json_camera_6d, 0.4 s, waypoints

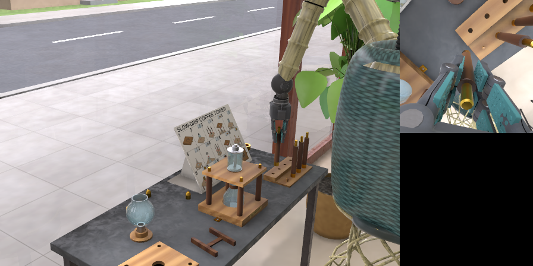R 331 17 1889, 0 93 36, 100 1 -4, 18. Base. Camera 919, 1 -93 -36
{"arm": {"position": [0.331, 0.017, 1.889], "rotation": [0.040, -0.363, 0.931, 0.999, 0.014, -0.037], "gripper": 0.018}, "base": [0.000, 0.000, 0.000]}

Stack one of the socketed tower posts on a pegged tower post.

{"arm": {"position": [0.214, -0.030, 1.818], "rotation": [-0.131, -0.355, 0.926, 0.991, -0.040, 0.124], "gripper": 0.000}, "base": [0.000, 0.000, -0.001]}
